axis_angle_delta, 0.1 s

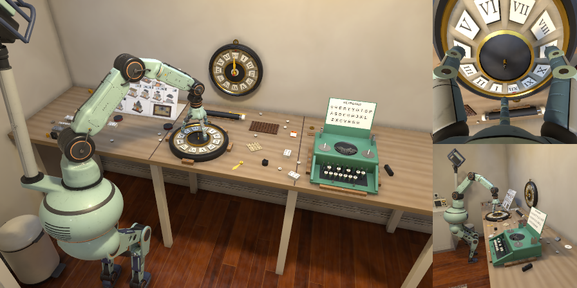R 443 -348 867, 1 -1 -100, 71 70 0, 142, tips 0 -80 147, 70 40 147, -70 40 146. Base. Camera -911 -841 1858, 77 22 -60, 27 -96 -2

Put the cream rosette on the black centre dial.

position: 0.0 0.0 2.1; rotation: 0.41 0.88 -0.23 0.1; thumb: 0.0 0.1 0.0; index: -0.1 0.0 0.0; middle: 0.0 0.0 0.0
base: 0.0 0.0 0.0
